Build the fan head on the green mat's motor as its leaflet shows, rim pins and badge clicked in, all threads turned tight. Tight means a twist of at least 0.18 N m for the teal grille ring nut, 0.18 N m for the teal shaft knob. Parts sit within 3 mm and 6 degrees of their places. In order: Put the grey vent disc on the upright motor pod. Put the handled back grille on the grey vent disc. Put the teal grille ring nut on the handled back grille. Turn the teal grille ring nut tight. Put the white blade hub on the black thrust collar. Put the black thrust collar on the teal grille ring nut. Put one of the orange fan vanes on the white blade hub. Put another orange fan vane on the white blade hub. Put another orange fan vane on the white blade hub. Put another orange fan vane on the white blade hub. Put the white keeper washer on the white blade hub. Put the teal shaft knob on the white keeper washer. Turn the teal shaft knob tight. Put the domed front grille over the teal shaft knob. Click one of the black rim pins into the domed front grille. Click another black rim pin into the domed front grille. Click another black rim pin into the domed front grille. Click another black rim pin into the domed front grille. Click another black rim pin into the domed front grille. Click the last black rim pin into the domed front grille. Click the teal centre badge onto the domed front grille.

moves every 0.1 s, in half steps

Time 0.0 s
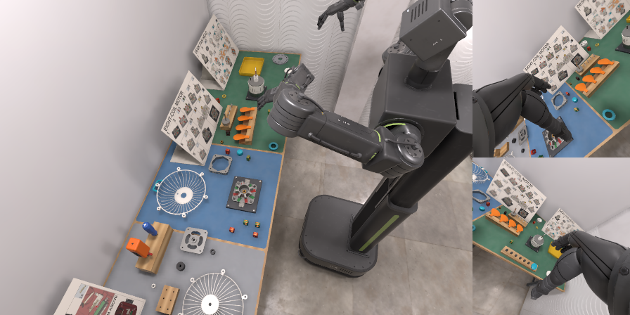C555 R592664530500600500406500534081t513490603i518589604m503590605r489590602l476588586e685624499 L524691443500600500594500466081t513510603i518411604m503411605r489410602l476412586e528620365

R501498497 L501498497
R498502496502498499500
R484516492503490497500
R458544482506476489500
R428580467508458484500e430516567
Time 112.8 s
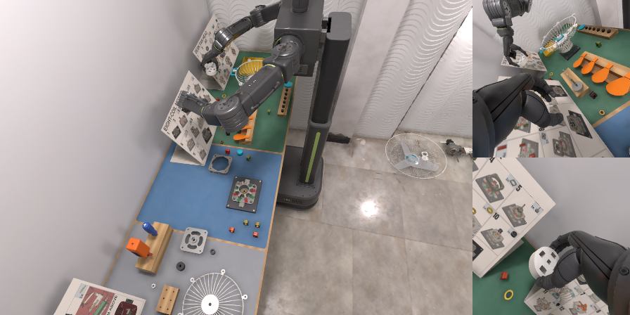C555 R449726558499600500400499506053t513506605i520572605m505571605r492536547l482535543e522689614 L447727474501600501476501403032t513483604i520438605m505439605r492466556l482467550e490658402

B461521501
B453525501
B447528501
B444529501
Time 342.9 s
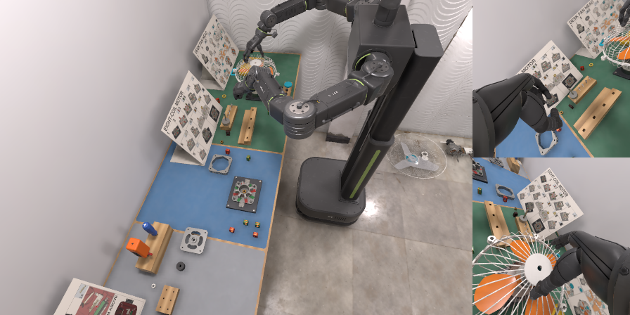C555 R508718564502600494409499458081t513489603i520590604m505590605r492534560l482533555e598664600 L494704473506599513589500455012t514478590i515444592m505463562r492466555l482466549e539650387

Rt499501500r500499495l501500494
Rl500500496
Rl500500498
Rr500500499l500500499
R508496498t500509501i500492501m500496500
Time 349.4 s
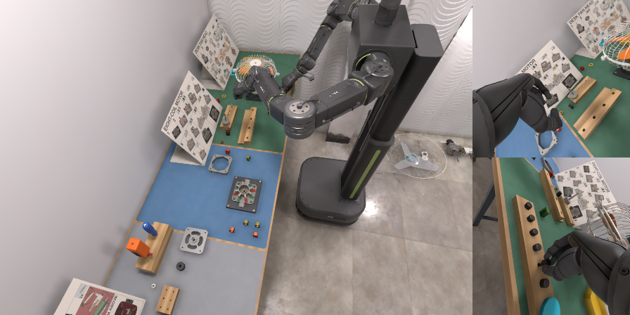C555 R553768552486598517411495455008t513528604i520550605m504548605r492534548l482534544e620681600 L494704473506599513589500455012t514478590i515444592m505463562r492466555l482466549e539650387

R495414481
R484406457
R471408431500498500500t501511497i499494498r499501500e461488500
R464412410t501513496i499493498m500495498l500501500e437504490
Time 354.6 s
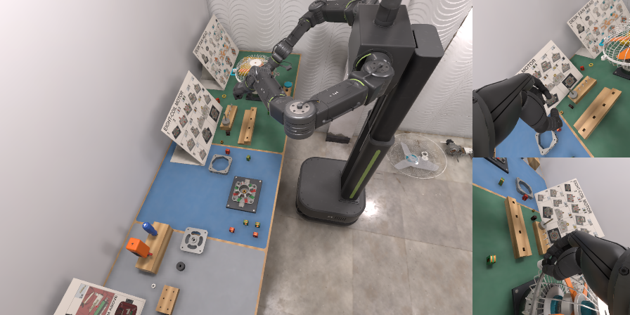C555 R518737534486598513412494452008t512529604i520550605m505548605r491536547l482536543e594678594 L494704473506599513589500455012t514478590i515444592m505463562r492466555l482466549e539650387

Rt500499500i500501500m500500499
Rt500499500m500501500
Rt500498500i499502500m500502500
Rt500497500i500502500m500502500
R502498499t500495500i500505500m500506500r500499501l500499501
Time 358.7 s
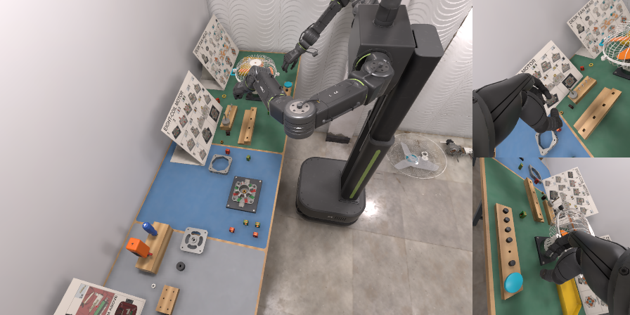C555 R556744565487598517411496455026t513520604i520558605m505559605r492534556l482533550e632661606 L494704473506599513589500455012t514478590i515444592m505463562r492466555l482466549e539650387

R496614470
R498604478
R501588487
R502568493
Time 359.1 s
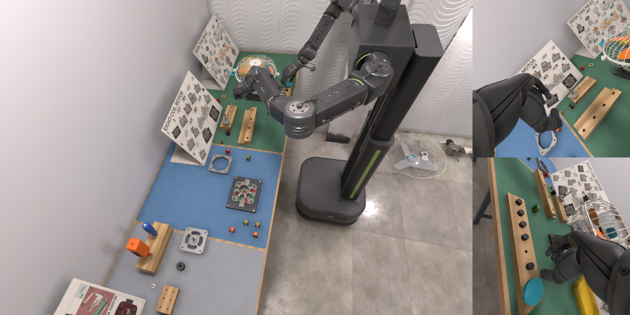C555 R555762561487598517411496455026t513520604i520558605m505559605r492534556l482533550e623672604 L494704473506599513589500455012t514478590i515444592m505463562r492466555l482466549e539650387

R503544497
R501522498
hold
hold
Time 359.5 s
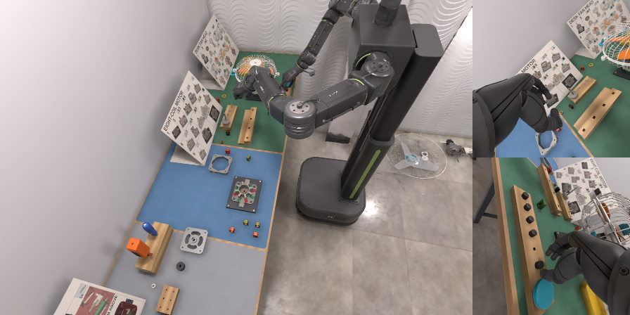C555 R555768561487598517411496455026t513520604i520558605m505559605r492534556l482533550e622676603 L494704473506599513589500455012t514478590i515444592m505463562r492466555l482466549e539650387

hold
R502508499
R502516499
R502522499501500502500
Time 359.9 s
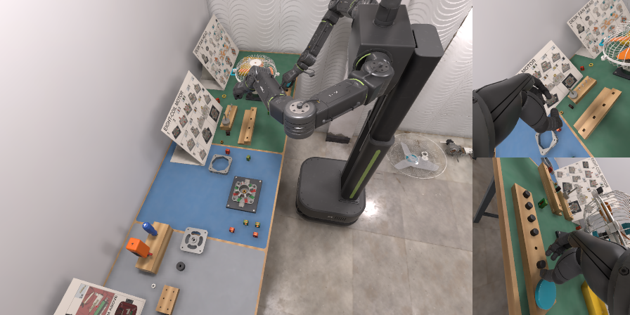C555 R555770561487598517411496455026t513520604i520558605m505559605r492534556l482533550e621677602 L494704473506599513589500455012t514478590i515444592m505463562r492466555l482466549e539650387

R502520499
R502516499
R502512499
R501508498
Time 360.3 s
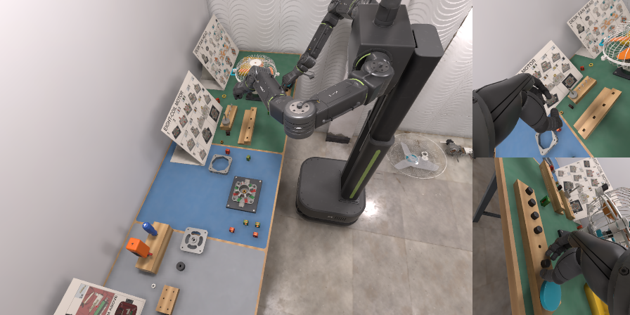C555 R555773561486598517411495455026t513520604i520558605m505559605r492534556l482533550e621679601 L494704473506599513589500455012t514478590i515444592m505463562r492466555l482466549e539650387

hold
hold
Rt500505500i500495500m500496500
hold
hold
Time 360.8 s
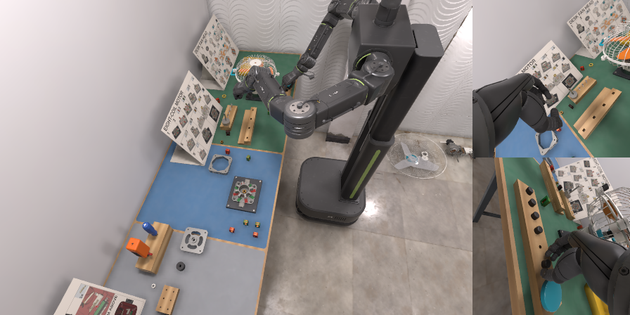C555 R555773560486598517411495455023t512521604i520557605m505557605r492534556l482533550e621679601 L494704473506599513589500455012t514478590i515444592m505463562r492466555l482466549e539650387

Rt500504500i500494500m500496500
Rt500503500i500494499m500496500
Rt500504500i500494499m500496500
Rt500499500i500493499m500496500
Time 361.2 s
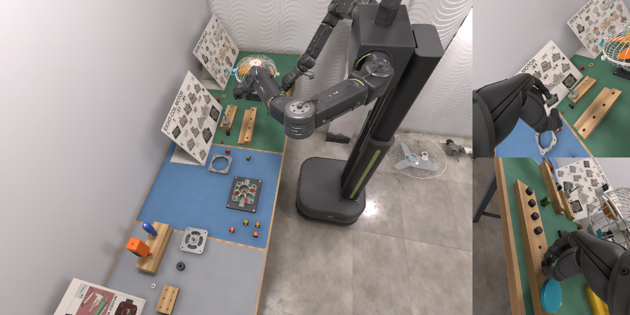C555 R555773560486598517411495455013t512526604i520552605m505552605r492534556l482533550e621679601 L494704473506599513589500455012t514478590i515444592m505463562r492466555l482466549e539650387

Rm500496500
Ri500501500m500496500
Rm500495500
Rm500498500
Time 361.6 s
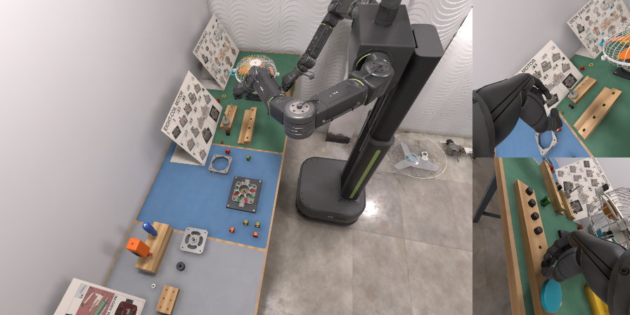C555 R555773560486598517411495455012t512524604i520550605m505548605r492534556l482533550e621679601 L494704473506599513589500455012t514478590i515444592m505463562r492466555l482466549e539650387

Rt501506499i499497500m500499499r500500499l500500499
Rt502512497i499493498m500497497r500500497l500500498
Rt502516495i498491497m500494496
Rt501513496l501500498
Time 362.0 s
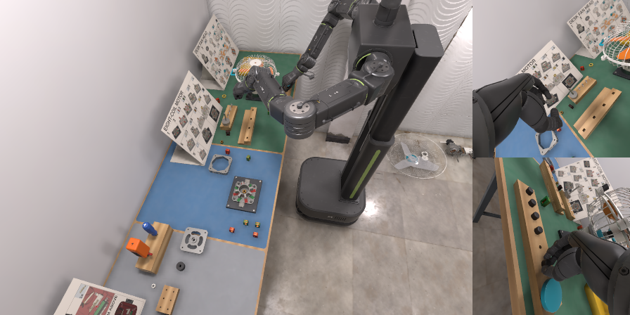C555 R555773560486598517411495455008t513527604i520549605m505548605r492534553l482533549e621679601 L494704473506599513589500455012t514478590i515444592m505463562r492466555l482466549e539650387

Rt501513496i499493498m500493497r500500498l501501498
Rr500500498
Rr500500498l500500498
Rr500500498l500500498
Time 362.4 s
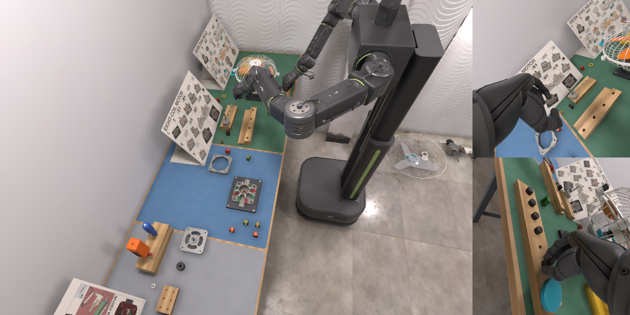C555 R555773560486598517411495455008t513527604i520548605m506547605r492534551l482533546e621679601 L494704473506599513589500455012t514478590i515444592m505463562r492466555l482466549e539650387

hold
Rr500500498l500500498
R504492501
R504482501
R502468499t500511497i498495498m499495498r500501498l500501499
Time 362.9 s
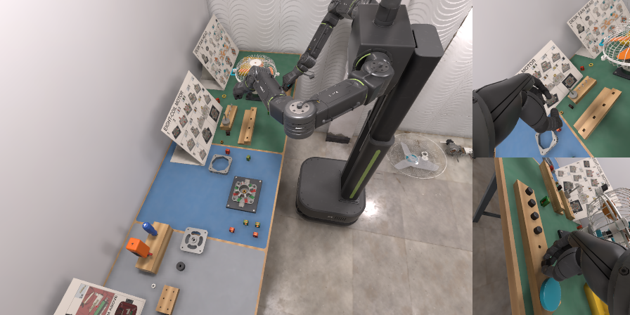C555 R555772561486598517411495455008t513527604i520548605m506547605r492534549l482533544e621678602 L494704473506599513589500455012t514478590i515444592m505463562r492466555l482466549e539650387

R501456498t500508497
R500436500
R499418498500498500500r500501499l500501499
R498400499500494500500t500509498i500496499m500496499
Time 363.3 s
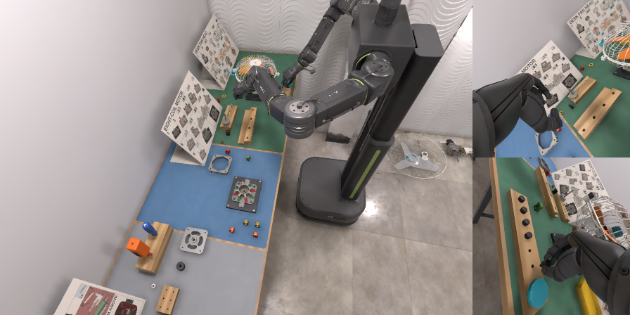C555 R555762561486598517411496455009t512526604i519548605m505547605r492535547l482534543e624672604 L494704473506599513589500455012t514478590i515444592m505463562r492466555l482466549e539650387

R495388497498490501500t500511497i500495499m500496498
R493378496498484501500t501513496m500495497r499501500
R490376494500478500500t501514496i499494498m500494497
R486386493500470500500t501513496
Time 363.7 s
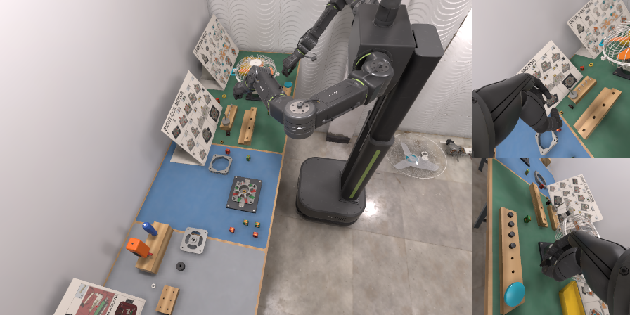C555 R554742560485598516415495448008t512527604i520548605m505547605r491536547l482535543e630662606 L494704473506599513589500455012t514478590i515444592m505463562r492466555l482466549e539650387

R481404493500462500500t501514496i498493497m500493497
R477426492498458501500
R475444490498456501500
R475462490500454500500
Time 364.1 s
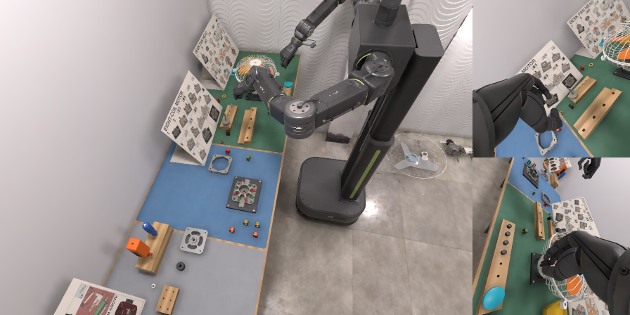C555 R550729559482598512429496430008t512527604i520548605m505547605r491536547l482535543e632657607 L494704473506599513589500455012t514478590i515444592m505463562r492466555l482466549e539650387

R475474490500454500500
R477482490500454500500
R477488492498454501500e457496501
R477496490498454501500e450498499
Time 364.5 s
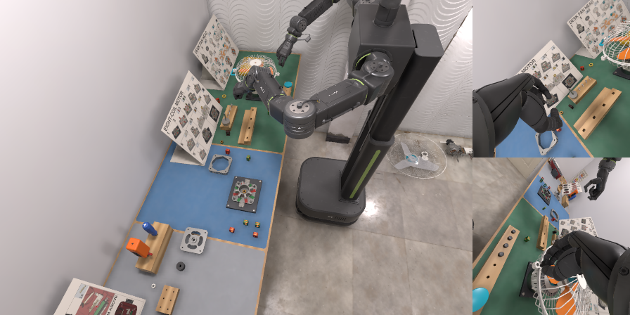C555 R546725558480598508447496415008t512527604i520548605m505547605r491536547l482535543e626657607 L494704473506599513589500455012t514478590i515444592m505463562r492466555l482466549e539650387

R475502492500456500500e450506497
R479516491500460500500e449512495
R483528492500466500500
R490536494500478500500
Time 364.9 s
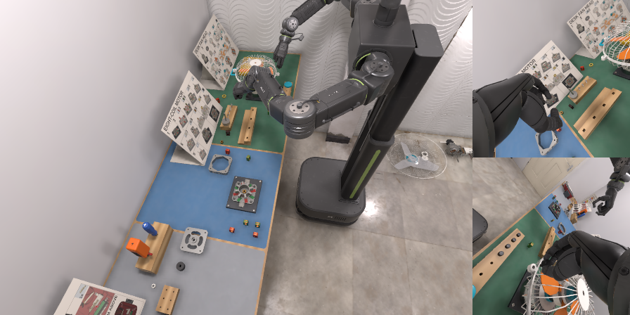C555 R541727556479598502473496404008t512527604i520548605m505547605r491536547l482535543e618658606 L494704473506599513589500455012t514478590i515444592m505463562r492466555l482466549e539650387

R495538495500488500500
R499526498t501512496i499494498m499494497
Rt501509497i499495498m500495498
hold
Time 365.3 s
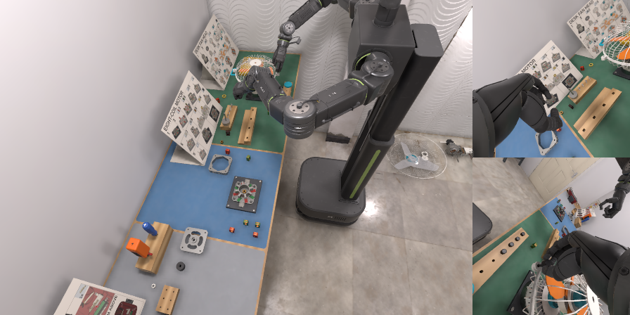C555 R540732556479598500478495403008t512527604i520548605m505547605r491536547l482535543e615660605 L494704473506599513589500455012t514478590i515444592m505463562r492466555l482466549e539650387

R501500498m500495498
Ri499496499
hold
hold
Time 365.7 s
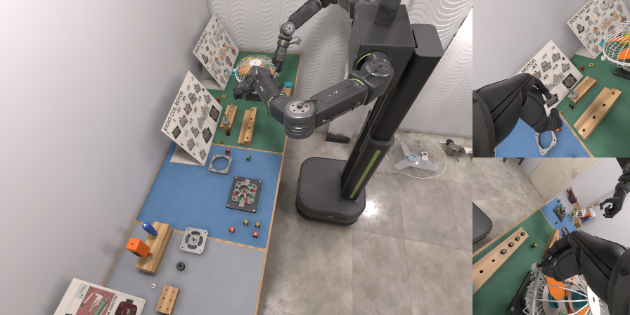C555 R540733556479598500478495403008t512527604i520548605m505547605r491536547l482535543e615660605 L494704473506599513589500455012t514478590i515444592m505463562r492466555l482466549e539650387

hold
hold
R502500499497500497500
R502502499497500495500
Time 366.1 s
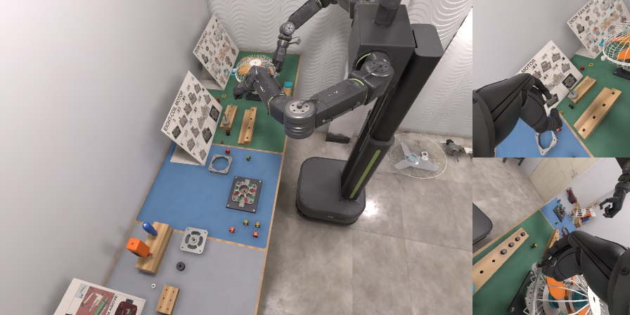C555 R540733556480598499478495403008t512527604i520548605m505547605r491536547l482535543e615660605 L494704473506599513589500455012t514478590i515444592m505463562r492466555l482466549e539650387

R500504500497500495500
R500506500
R502508499
hold
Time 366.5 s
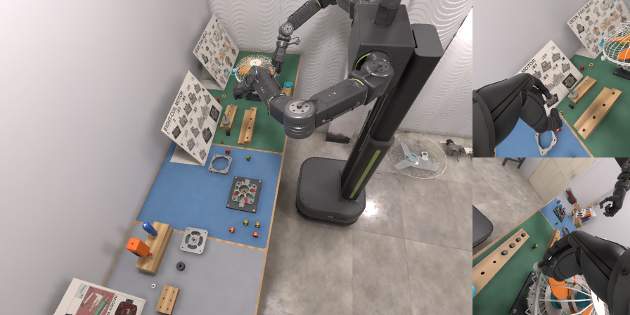C555 R540734556481598498478494403008t512527604i520548605m505547605r491536547l482535543e614661605 L494704473506599513589500455012t514478590i515444592m505463562r492466555l482466549e539650387

hold
R502502499
hold
Rt501510497i499494498
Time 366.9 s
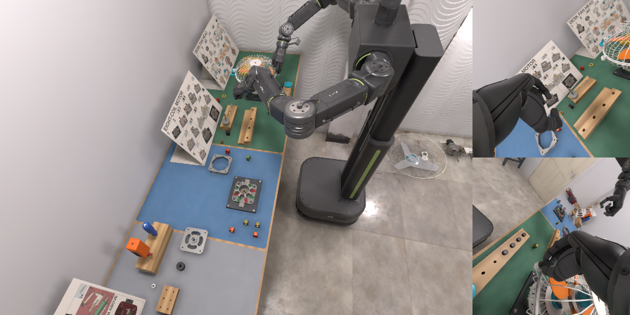C555 R540734556481598498478494403008t512527604i520548605m505547605r491536547l482535543e614661605 L494704473506599513589500455012t514478590i515444592m505463562r492466555l482466549e539650387

Rt501512497m500494498
Rt501514496i498493497m500493497
R502504499
R502506501
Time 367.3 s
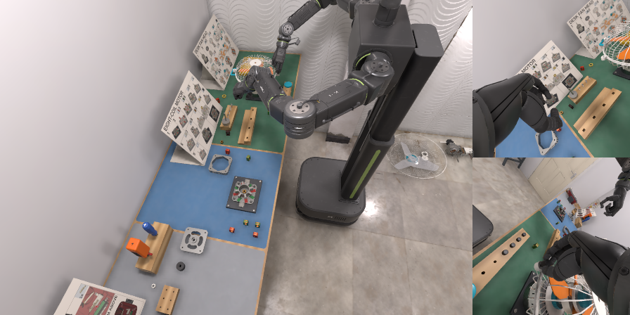C555 R540734556481598498478494403008t512527604i520548605m505547605r491536547l482535543e614661605 L494704473506599513589500455012t514478590i515444592m505463562r492466555l482466549e539650387

R502510501
R502512499
R502516499
R502516499
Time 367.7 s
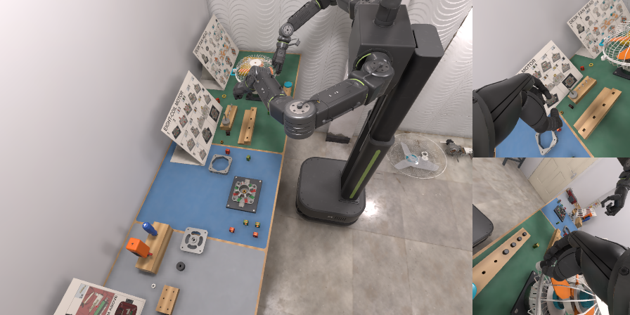C555 R540736556481598498478494403008t511527604i520547605m505547605r491536547l482535543e613662605 L494704473506599513589500455012t514478590i515444592m505463562r492466555l482466549e539650387

R502518499
R502520499
R502518499499500498500
hold
Rt503514496i499494498m499493497
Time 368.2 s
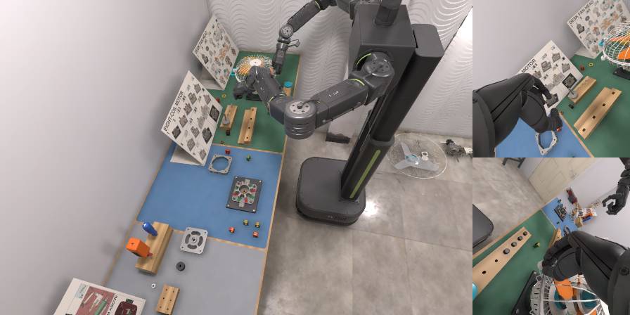C555 R540737556482598498478494403008t511527604i519547605m505547605r491536547l482535543e613662605 L494704473506599513589500455012t514478590i515444592m505463562r492466555l482466549e539650387

hold
hold
R502504501
R502498501t503511497i499495499m500495498
R502498501t501504499i500498499m500498499
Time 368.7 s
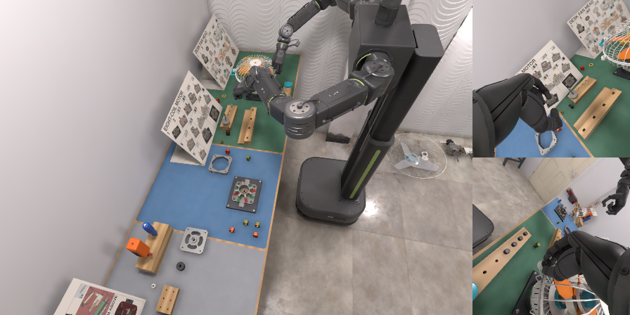C555 R540737556482598498478494403008t511527604i520548605m505547605r491536547l482535543e613662605 L494704473506599513589500455012t514478590i515444592m505463562r492466555l482466549e539650387

Rt500499500i500500499m500500499
Rt500498500i500501500m500501500
Rt500498500i499502500m500502500
Rt500497500i500502500m500502500
Rt500495500i500506500m500507500r500499501l500500501
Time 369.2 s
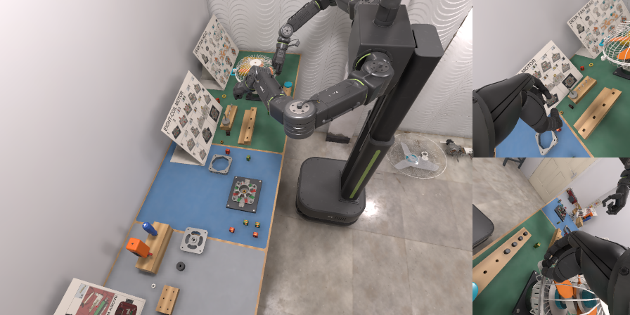C555 R540737556482598498478494403014t511524604i520551605m505550605r491536547l482535543e613662605 L494704473506599513589500455012t514478590i515444592m505463562r492466555l482466549e539650387

Rt501497500i500507500m500508500r500499504
Rm501507500r500499503l500499503
Ri500502500m501503500r500499506l501498505
Rm501500500
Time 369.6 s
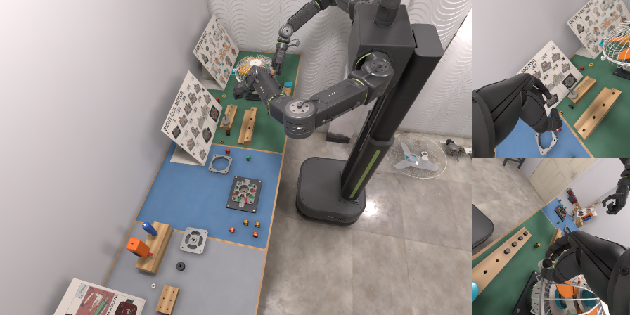C555 R540737557482598498478494403023t512522604i520557605m505558605r491534552l482533547e613662605 L494704473506599513589500455012t514478590i515444592m505463562r492466555l482466549e539650387

Rr500499504l500500502
Rr500500502l500500501
Rl500500501
hold
Rl500500501
hold
R501490498l501500501
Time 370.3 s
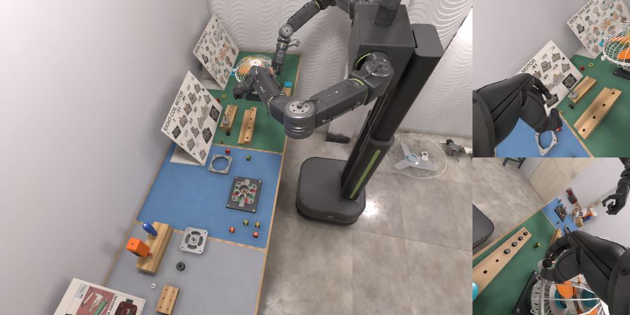C555 R540737557482598498478494403022t512522604i520556605m506557605r491534555l482533549e613662605 L494704473506599513589500455012t514478590i515444592m505463562r492466555l482466549e539650387

R501478498
R503458497500502500500
R507440494500504500500
R511436487500510500500t501498500i500502500m500502500
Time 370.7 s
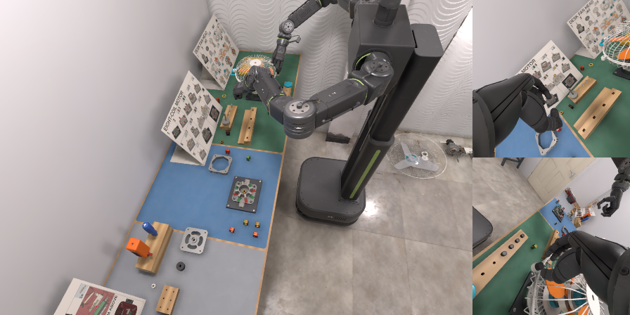C555 R541730556482598498476494403022t512522604i520556605m506557605r491534555l482533550e615660605 L494704473506599513589500455012t514478590i515444592m505463562r492466555l482466549e539650387

R521448476499520498500
R527470468499530496500
R531490463497538495500
R533506460497542495500
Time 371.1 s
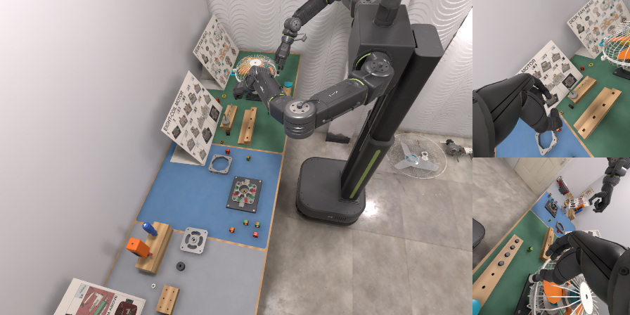C555 R545725551484599501459495409026t513520604i520558605m506559605r491534555l482533550e620658606 L494704473506599513589500455012t514478590i515444592m505463562r492466555l482466549e539650387

R530516463495546495500
R527524468495546497500
R522530473495548497500
R517536479495546497500
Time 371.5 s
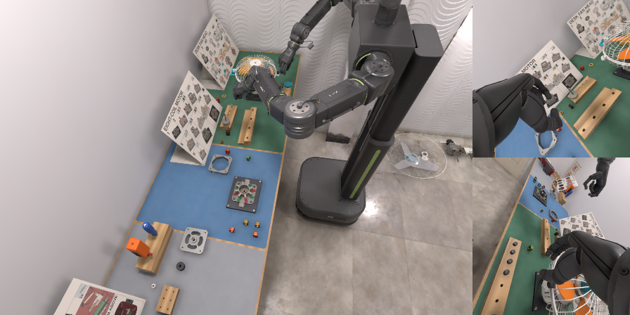C555 R549729547487599503439494421026t513520604i520558605m506559605r491534555l482533550e623659606 L494704473506599513589500455012t514478590i515444592m505463562r492466555l482466549e539650387

R512540482495548497500
R509544487493548498500
R508548490493548498500e486532493
R505552495493548498500e483536492
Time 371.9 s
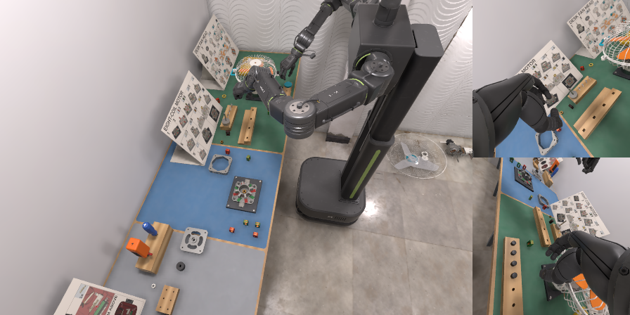C555 R551738544490600502417493445026t513520604i520558605m506559605r491534555l482533550e622664606 L494704473506599513589500455012t514478590i515444592m505463562r492466555l482466549e539650387

R503554495495546497500e481540491
R501556498495546497500e482546488
R499556498496548499500e482550486
R502560499496548499500e481550484
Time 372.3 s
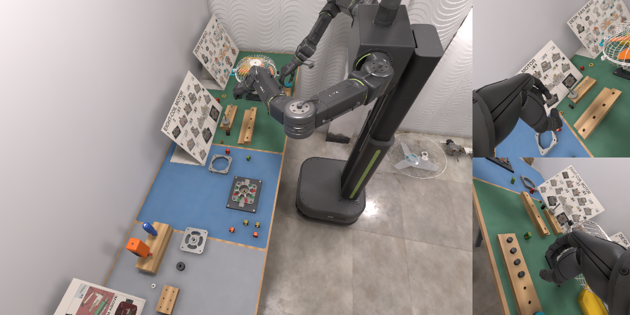C555 R551748544493600502405494470026t513520604i520558605m506559605r491534555l482533550e619671604 L494704473506599513589500455012t514478590i515444592m505463562r492466555l482466549e539650387

R502566499496548499500
R502574499495542497500
R502582499496534499500
R502578499498524499500
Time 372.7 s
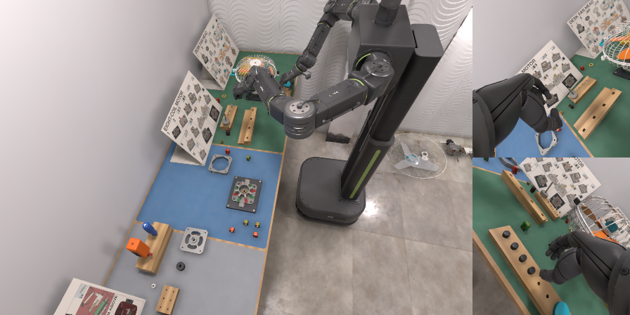C555 R551761544494600500400494493026t513520604i520558605m506559605r491534555l482533550e616680600 L494704473506599513589500455012t514478590i515444592m505463562r492466555l482466549e539650387

R502566499
R502546499
hold
hold
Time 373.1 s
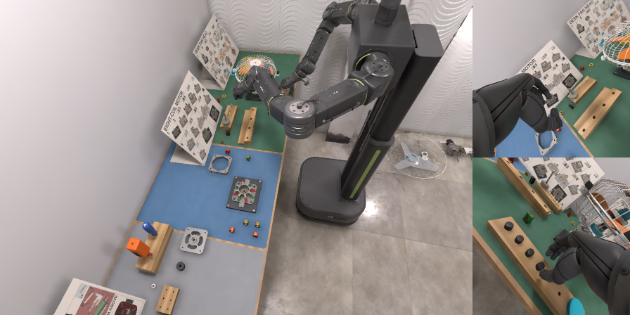C555 R551768544495600500400495497026t513520604i520558605m506559605r491534555l482533550e615686597 L494704473506599513589500455012t514478590i515444592m505463562r492466555l482466549e539650387

hold
hold
R501508498502500499500
R501516498
R503522497
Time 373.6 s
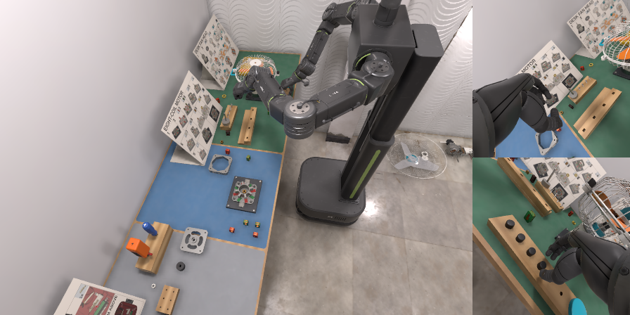C555 R551770544495600501400495497026t513520604i520558605m506559605r491534555l482533550e614687597 L494704473506599513589500455012t514478590i515444592m505463562r492466555l482466549e539650387

R503520497
R502516499
R502512499
R502508499
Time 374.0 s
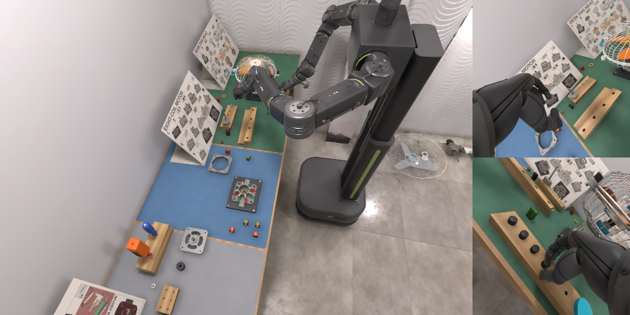C555 R551773544495600501400495497026t513520604i520558605m506559605r491534555l482533550e614689596 L494704473506599513589500455012t514478590i515444592m505463562r492466555l482466549e539650387

R502504499502500499500
hold
Rt500504500i500496500m500496500
R502502499500500500500
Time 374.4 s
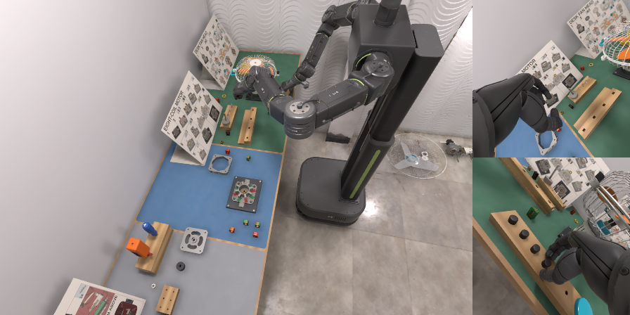C555 R551773544495600502400496497024t513520604i520557605m506557605r491534555l482533550e614689596 L494704473506599513589500455012t514478590i515444592m505463562r492466555l482466549e539650387

Rt500504500m500496500
Rt500505500i500496500m500496500
Ri500496500m500496500
Rt500505500i500496500m500496500
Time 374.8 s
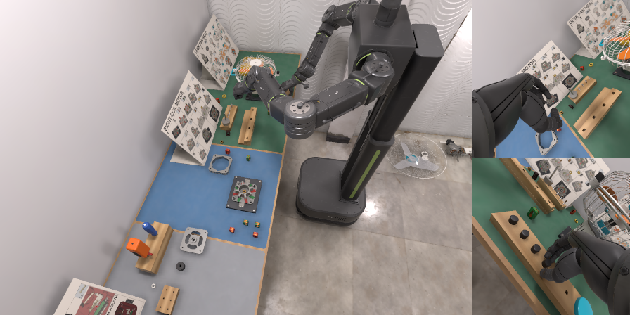C555 R551773544496600501400496497018t513522605i520552605m506552605r491534555l482533550e614689596 L494704473506599513589500455012t514478590i515444592m505463562r492466555l482466549e539650387

Rt500506500i500496500m500496500
Rt500506499i500496500m500496500
Rt500507499i500496500m500495500
Rt500507499i500501500m499500500
